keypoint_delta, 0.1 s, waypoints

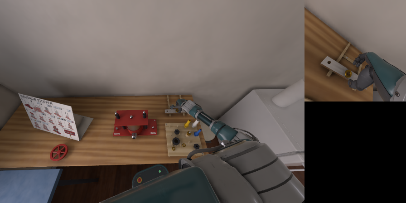R 214 778 457, 1 100 1, -2 -1 100, 51, tips 15 14 124, 24 80 125, 7 80 125, -10 40 66, -21 39 59. Base. Camera 839, 0 83 56, 100 0 0

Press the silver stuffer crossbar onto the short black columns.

R498506500501501496500501505t500500500i500500500m500500500r500500500l500500499 B500500500
